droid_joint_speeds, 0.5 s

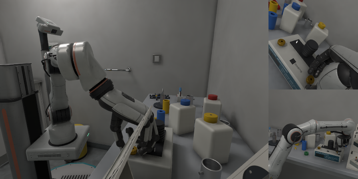R joints 58 22 71 9 83 -90, 498 -464 953, -1 1 -100, 100 3 -1, 30, tips 21 41 177, 34 91 178, 9 93 178, -14 57 94, -30 56 85. Torso joints 293. Base. Camera 488 -845 1224, 4 97 -23, 100 -4 0

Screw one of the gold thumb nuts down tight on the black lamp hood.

[0.00, 0.00, 0.00, 0.00, 0.00, 0.00, 0.87, 0.000, 0.001, -0.001, 0.001, -0.003, -0.001, 0.000, -0.015, 0.001, 0.000, 0.000, 0.000, 0.000, 0.000, 0.000, 0.000, 0.000, 0.000, 0.000]
